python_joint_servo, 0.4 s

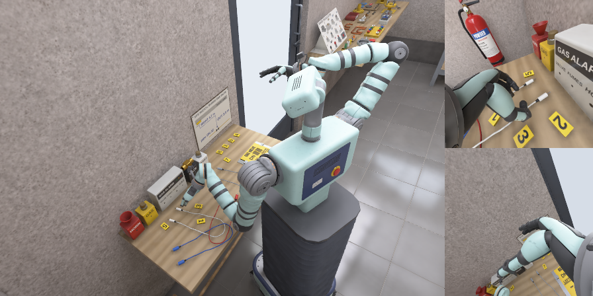R joints 10 136 40 138 -102 25 -23, 308 -53 591, 23 95 -23, 95 -27 -16, 81, tips 13 -10 103, 18 89 104, 3 90 105. L joints 4 7 7 113 15 -139 161, 354 426 80, 37 21 -91, 51 -86 0, 15, tips 14 -20 90, 14 -59 91, 5 -37 62. Torso joints 385. Base. Camera -518 622 1186, 66 -33 -67, -54 -83 -11
right.servo_j([0.173, 2.373, 0.694, 2.410, -1.779, 0.441, -0.393])
right.gripper.move(0.081)
right.move_thumb(0.013, -0.010, 0.103)
right.move_index(0.018, 0.089, 0.104)
right.move_middle(0.003, 0.090, 0.105)
left.servo_j([0.074, 0.131, 0.126, 1.979, 0.258, -2.427, 2.809])
left.gripper.move(0.015)
left.move_thumb(0.014, -0.020, 0.090)
left.move_index(0.014, -0.059, 0.091)
left.move_middle(0.005, -0.037, 0.062)
torso.move(0.385)
base.move(0.000, 0.000, 0.000)

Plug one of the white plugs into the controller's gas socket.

right.servo_j([0.173, 2.373, 0.694, 2.410, -1.778, 0.441, -0.394])
left.servo_j([0.094, 0.107, 0.145, 1.896, 0.198, -2.382, 2.844])
left.move_middle(0.005, -0.037, 0.063)
